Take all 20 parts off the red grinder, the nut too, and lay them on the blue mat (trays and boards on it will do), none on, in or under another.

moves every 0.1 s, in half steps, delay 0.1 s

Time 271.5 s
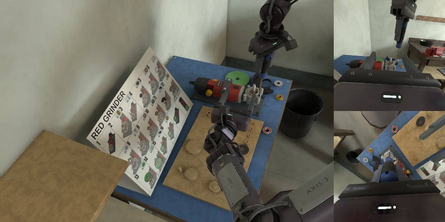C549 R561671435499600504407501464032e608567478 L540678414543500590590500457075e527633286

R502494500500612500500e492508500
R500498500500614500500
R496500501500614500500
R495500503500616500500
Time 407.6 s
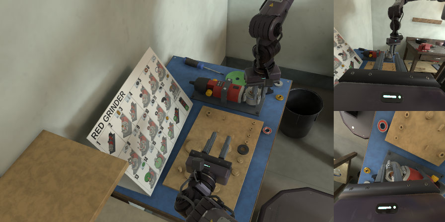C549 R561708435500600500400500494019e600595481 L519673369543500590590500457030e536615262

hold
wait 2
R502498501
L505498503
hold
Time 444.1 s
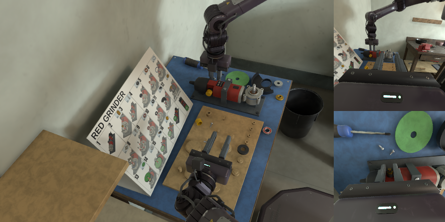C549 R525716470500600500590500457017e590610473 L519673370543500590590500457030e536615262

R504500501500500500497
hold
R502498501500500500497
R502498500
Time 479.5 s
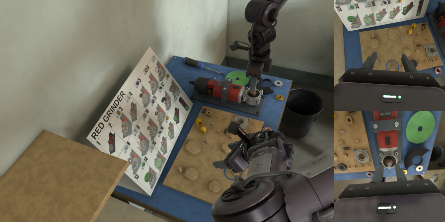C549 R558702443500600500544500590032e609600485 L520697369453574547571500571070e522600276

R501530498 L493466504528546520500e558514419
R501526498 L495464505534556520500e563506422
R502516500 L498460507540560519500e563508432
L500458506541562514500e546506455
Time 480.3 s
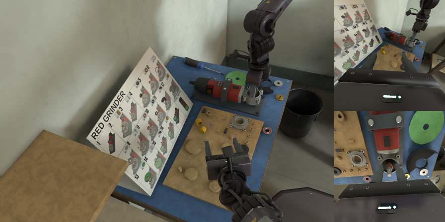C549 R558709443500600500543500590032e607602484 L519681371505526596600500495070e537604258

L505462495535554491500
L507470494527542491500
L507480496517528494500
hold
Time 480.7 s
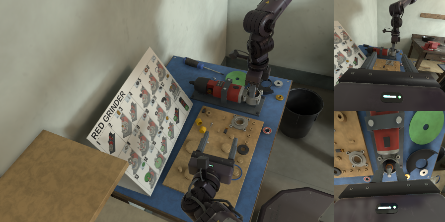C549 R558709443500600500543500590032e608602484 L519674370541502591591500459070e530610266

L504496499502502500500
hold
hold
hold
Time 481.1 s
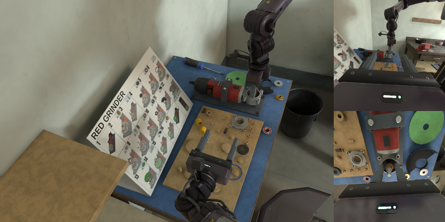C549 R558709443500600500543500590032e608602484 L520673369543500590590500457070e530610266

hold
R500500500 L500498502
hold
hold
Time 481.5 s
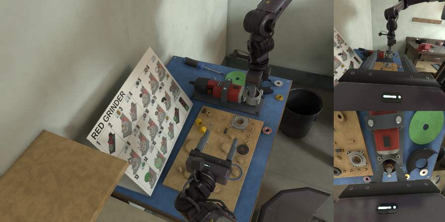C549 R558709443500600500543500590032e607603484 L519673370543500590590500457070e530610267

R502498501500500500467
hold
hold
R502500500
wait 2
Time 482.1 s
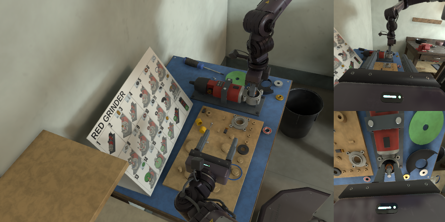C549 R558709443500600500543500590021e607602484 L519673370543500590590500457070e530610267

hold
R502488500
R504470499
R504444501
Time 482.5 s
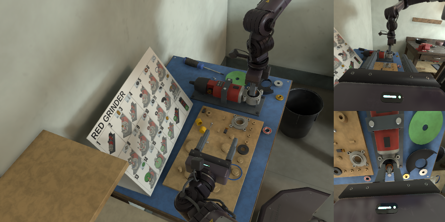C549 R558706443500600500543500590020e608601485 L519673370543500590590500457070e530610267

R502420501
R513428495500514500500
R533458485500536500500e516484504
R552510477500560498500e516508506
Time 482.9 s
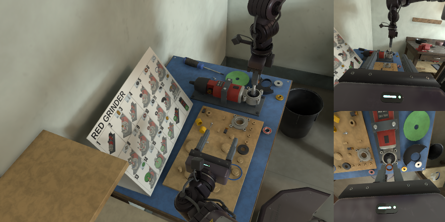C549 R561693441499600500555500584020e613596487 L519673370543500590590500457070e530610267

R565562471500576500500e513540501
R565596471500576500500e508556498
R556604476500566500500
R539594484500544500500
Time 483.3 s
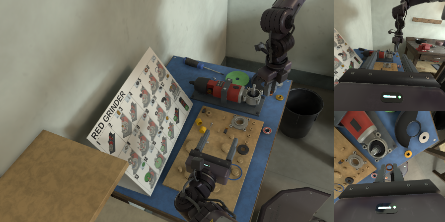C549 R574711435500600500590500543020e615606486 L519673370543500590590500457070e530610267

R521578493500522502500
R507558496500510502500
R504538499
R502520501
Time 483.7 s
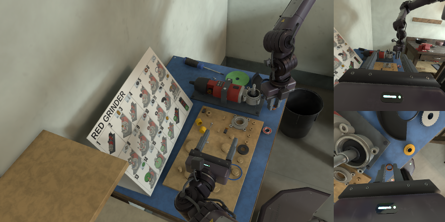C549 R576724434500600501594500533020e614614484 L519673370543500590590500457070e530610267

R502508500
R502500500
hold
R502500500500500500510
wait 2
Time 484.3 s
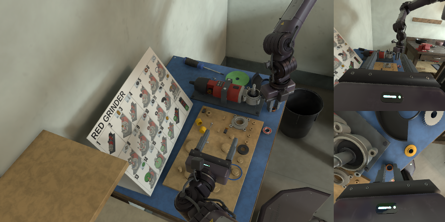C549 R576725434500600501594500533020e614614484 L519673370543500590590500457070e530610267

hold
hold
R502486500
R502466500
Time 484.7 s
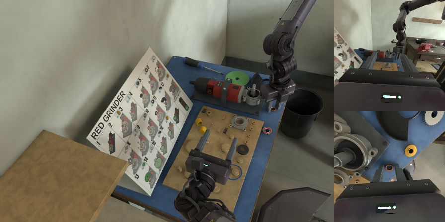C549 R576725434500600501594500533030e614614484 L519673370543500590590500457070e530610267

R495440503500492500500e502466510
R485420508500480500500e501454510
R471408516500460500500e501448510
R454404524500442498500e488444503
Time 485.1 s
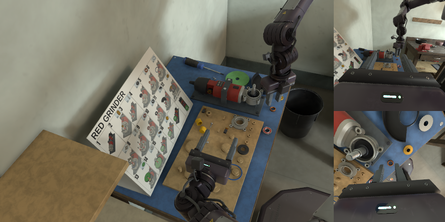C549 R574711435499600500590500543030e615605487 L519673370543500590590500457070e530610267

R443410529500428498500
R435422529500420500500
R448466523500434500500
R471524516500460500500
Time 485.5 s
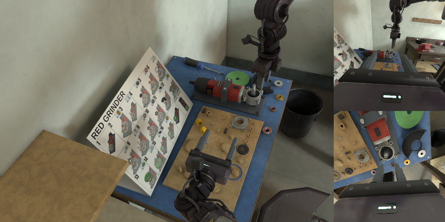C549 R561693441499600500555500584030e612595486 L519673370543500590590500457070e530610267

R489558507500482500500
R499560502500494500500
R500548502
R502534501
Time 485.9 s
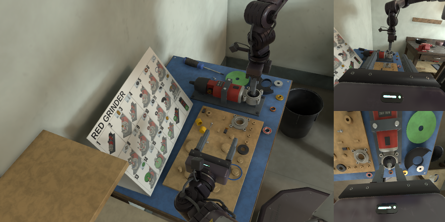C549 R558703443500600500543500590030e609600485 L519673370543500590590500457070e530610267

R504518499
R504506499
hold
hold
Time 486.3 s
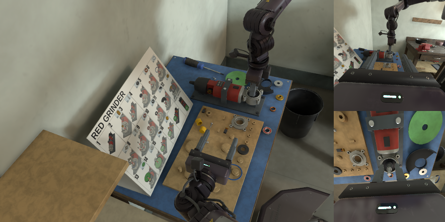C549 R558708443500600500543500590030e608602484 L519673370543500590590500457070e530610267

R502498500500500500469 L502498501500500500460
L502498501500500500460
L504498499500500500460
L504500499500500500461
hold
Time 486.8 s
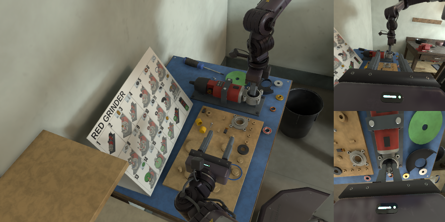C549 R558708443500600500543500590014e608602484 L519673370543500590590500457035e530610267

L502498501
hold
hold
R502496501 L505500505
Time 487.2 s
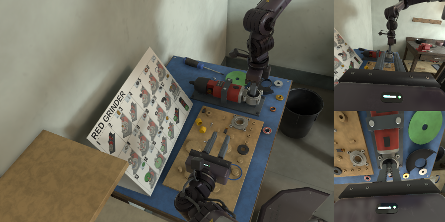C549 R558708443500600500543500590013e608602484 L519673370543500590590500457025e530610267

R502486501 L514506523
R502474501e500484502 L524514546
R502466500e501476504 L532522570
R502456500 L538528585
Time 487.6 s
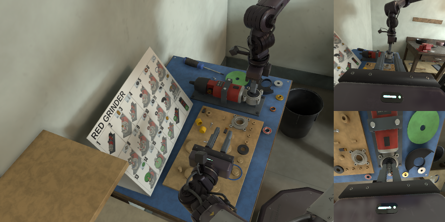C549 R558703443500600500543500590013e609599485 L523676379543500590590500457025e527614272

R502442500 L541530591
R500432498 L541528589
R497424495 L541528589
R488422484e486452493 L539530589
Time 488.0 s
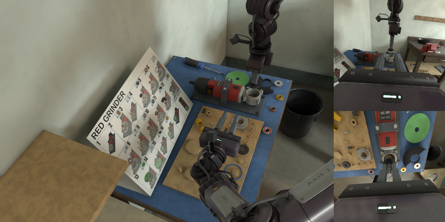C549 R558689443500600500543500590013e611593486 L532683399544500590590500456025e523623286

R468442465e456448480 L539530589
R452464450e432454466 L537528583
R455484452e435472465 L529522565
R464494464e451488471 L520514547
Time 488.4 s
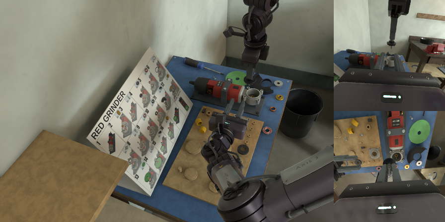C549 R549680434500600500543500590013e599584480 L539689418543499590590500457025e523632300

R484498479 L514508523
hold
hold
hold
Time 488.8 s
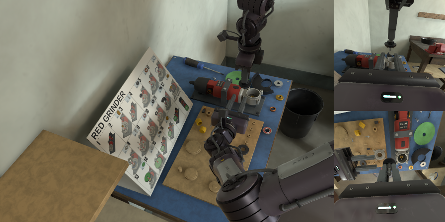C549 R547680431500600500543500590013e596583478 L541690421543500590590500457025e524633303

hold
hold
L501500496
L501500496
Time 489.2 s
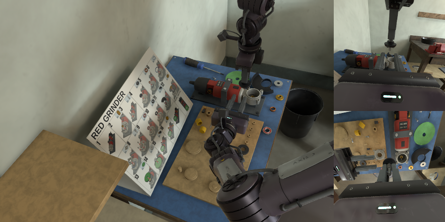C549 R546680432500600500543500590013e596583478 L541690421543500590590500457025e524633303

hold
hold
L502498501
L513498517
L521498536
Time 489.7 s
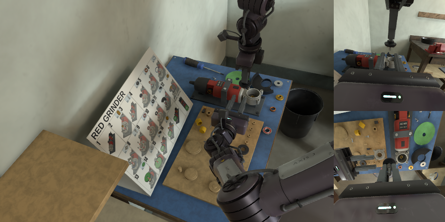C549 R547680431500600500543500590013e596583478 L541690421543500590590500457025e524634304

L528498547500500502500
L527498549
L522496540
L517496527
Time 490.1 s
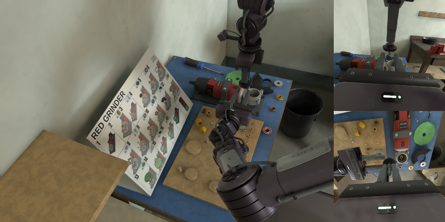C549 R547680432500600500543500590013e596583478 L546690431543500590590500457025e525636311

L509498512
hold
hold
hold
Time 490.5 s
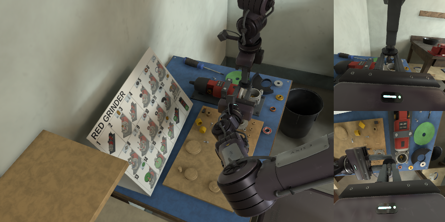C549 R547680432500600500543500590013e596583478 L548690434543500590590500457025e525637312

hold
hold
L503498497
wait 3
L504498499500500500475
hold
L501498498
hold
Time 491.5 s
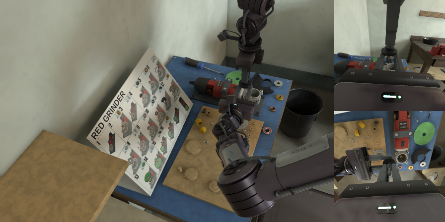C549 R547680432500600500543500590013e596583478 L548690434543500590590500457025e525637312

hold
hold
hold
hold
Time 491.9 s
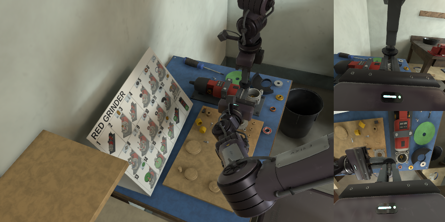C549 R547680432500600500543500590013e596583478 L548690434543500590590500457006e525637312

hold
hold
R500500500500500502521
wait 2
R502498500
hold
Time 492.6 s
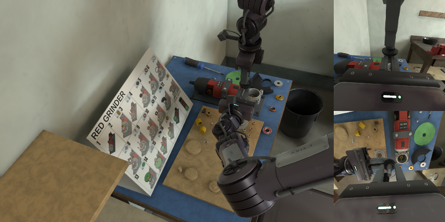C549 R546680432500600500543500590034e597583478 L548690434543500590590500457006e525637312

hold
R501502498
R501510498
R501514498
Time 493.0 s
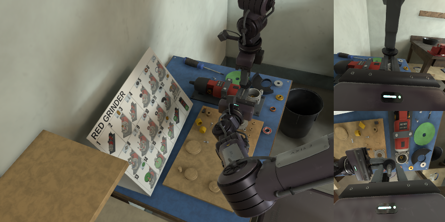C549 R546681432500600500543500590034e596584478 L548690434543500590590500457006e525637312

R501516498
R501512498
hold
hold
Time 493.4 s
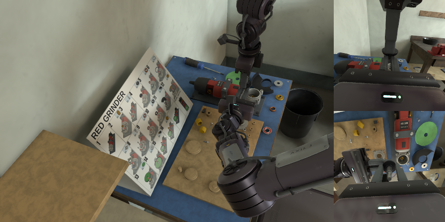C549 R546684432500600500543500590034e596585478 L548690434543500590590500457006e525637312

hold
hold
hold
R503498497
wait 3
R501498498500500500466
hold
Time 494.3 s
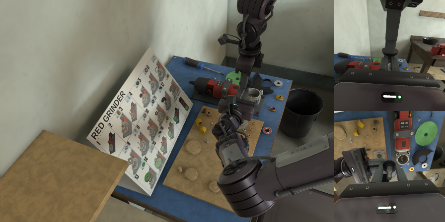C549 R547684431500600500543500590034e596585478 L548690434543500590590500457006e525637312

hold
R502498500
hold
hold
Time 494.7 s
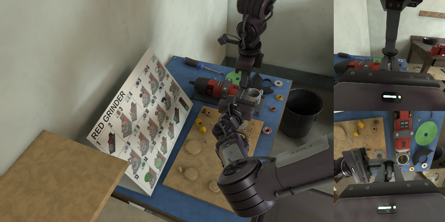C549 R547684431500600500543500590023e596585478 L548690434543500590590500457006e525637312

R501494498
R501484498
R501472498
R501460498e503474497
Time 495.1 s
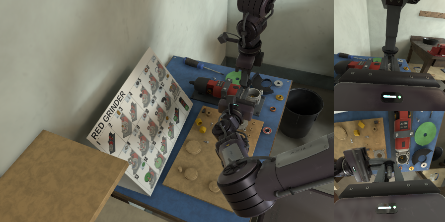C549 R546681431500600500543500590023e596584478 L548690434543500590590500457006e525637312

R502448500e504456493
R501440498e506448490
R510446514e519448495 L497498488
R525460541e544464512 L487500466
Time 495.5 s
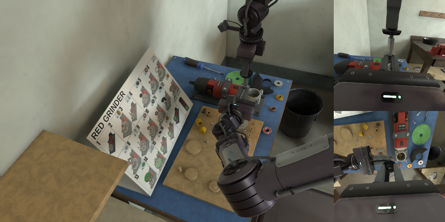C549 R547669432499600500543501590023e600573477 L548690433543500590590500457007e525636312

R541488556e555490523 L474504445489500505500
R555524548e552516528 L459512428474500513500
R557554514e528536522 L455520429460500520500
R548576471e490548509 L458528438449500525500
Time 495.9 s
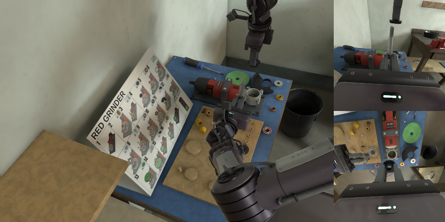C549 R557673441500600500543501590023e611575483 L540693419542520589590500457006e519624301

R542586444502500500500 L460530448443502527500
R540588436 L461530450441502527500
R540588438 L461528450441500527500e483432515
R541588442 L465526449441500527500e486440528
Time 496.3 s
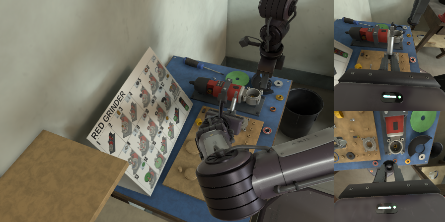C549 R566693429500600501543499590023e601586481 L531700408533563570590500457006e514606301

R534590454 L464524447441500529500
R522594472 L460522446441500529500
R509588487e489572490 L460522446439500528500
R503574497e500564494 L458520449439500528500e500470591
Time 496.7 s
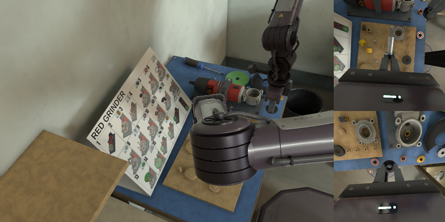C549 R570714422500600501543499590023e594601477 L522705397517592535590500457006e512594313

R502554501 L460522448441500529500e507490593
R502536500 L462528446443502529500e516502605
R501520498 L470538456454500522500e518520595
L484552477474500513500e515550558
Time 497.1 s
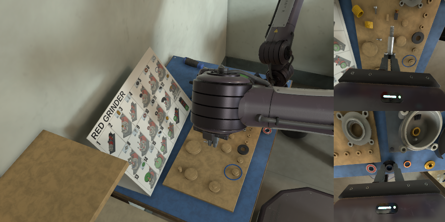C549 R571723422500600500543500590023e594608476 L513712386498600495590500457006e514594333

L496556491e508562525
R501498498 L501542498498500500500e506548509
L502522500e504526501
Le502514501
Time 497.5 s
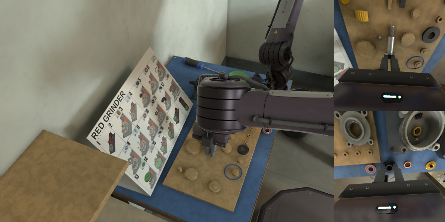C549 R571723422500600500543500590023e594608476 L512721385496599491590500457006e516603335

L504502499
hold
hold
R500498500500500500510 L501500498500500502513
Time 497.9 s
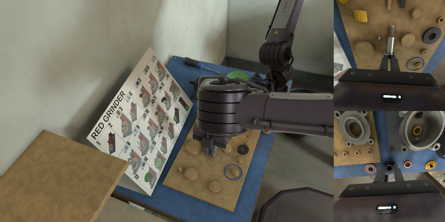C549 R571723422500600500543500590023e594608476 L513721385496600491590500457006e516604335

hold
R501498498
hold
hold
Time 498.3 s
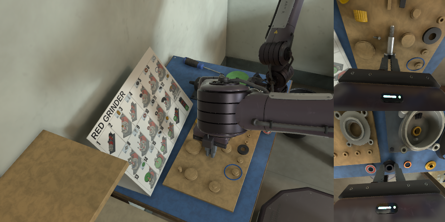C549 R571723422500600500543500590033e594608476 L513722385495600491590501457010e515604335

hold
R502490500 L502488500
R502476500 L502468500e496496491
R501468498 L501454498e493492481
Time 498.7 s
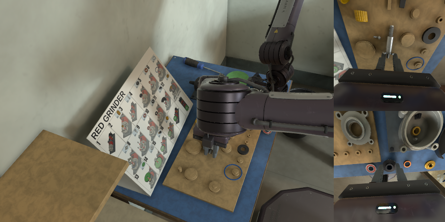C549 R571722422500600500543500590033e594608476 L513720385495599491590500457019e515603335

R501466498 L501452496e494484485
R500474498 L501464498
R502488500
L500496500
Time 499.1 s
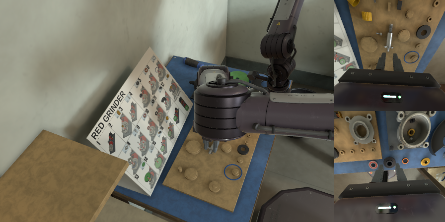C549 R571716422500600500543500590033e595604478 L513712385495599491590501457019e514600331

hold
hold
hold
R500492500500500500486 L499486488
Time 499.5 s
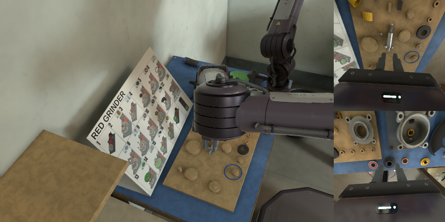C549 R571716422500600500543500590033e595604478 L512712385495599491590500457019e514600331

R497484505 L497472478501500498500
R493478512 L497462472503500497500
R488476519 L496456468
R484474527 L495450464503500497500
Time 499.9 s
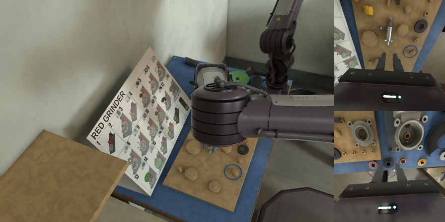C549 R569712425500600500543500590021e597601479 L511704380496600493590500457019e512594323

R480472534 L495448462503500497500
R475472541 L493448463504500499500
R474474546 L493448463504500499500
R474480546 L495446462503500497500
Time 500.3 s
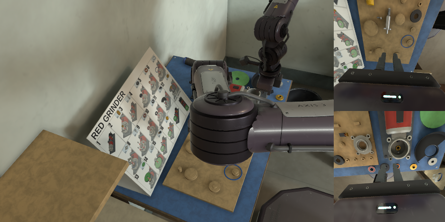C549 R564706434500600500543500590019e602596482 L509693372498600496590500457019e512588310

R475488541 L495448462503500497500
R482498534 L493452465503500497500
R484506527 L494456468503500497500
R490512517 L496462474
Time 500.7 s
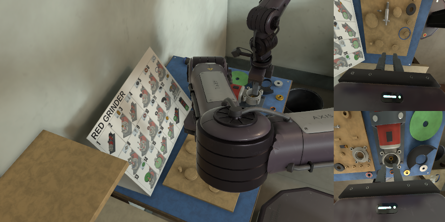C549 R559705442500600500543500590019e604595483 L508682364500600499590500457019e514583298

R498512507 L499470478502500500500
R502508501 L501482487
hold
hold
